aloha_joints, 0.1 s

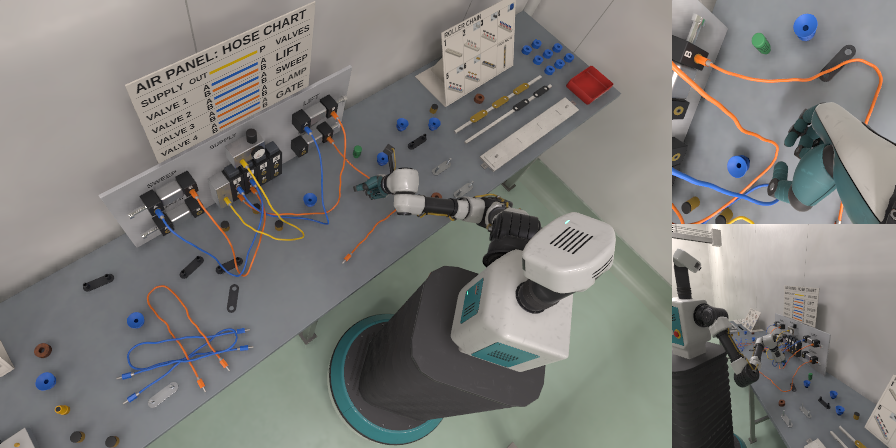R joints -13 39 127 18 -84 157, 413 -377 1002, 78 27 -57, -26 -69 -68, 11, tips 18 29 106, 17 66 107, 7 44 75, -10 40 66, -22 40 59. Torso joints 462. Base. Camera 393 402 2301, 3 -44 -90, -95 -29 11
[-0.228, 0.676, 2.214, 0.308, -1.470, 2.746, 0.12, 0.018, 0.029, 0.106, 0.017, 0.066, 0.107, 0.007, 0.044, 0.075, -0.010, 0.040, 0.066, -0.022, 0.040, 0.059, 0.462, 0.000, 0.000, 0.000]

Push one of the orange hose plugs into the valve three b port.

[-0.231, 0.682, 2.213, 0.312, -1.464, 2.751, 0.12, 0.018, 0.028, 0.107, 0.018, 0.066, 0.107, 0.007, 0.044, 0.075, -0.010, 0.040, 0.066, -0.022, 0.040, 0.059, 0.462, 0.030, 0.025, -0.044]
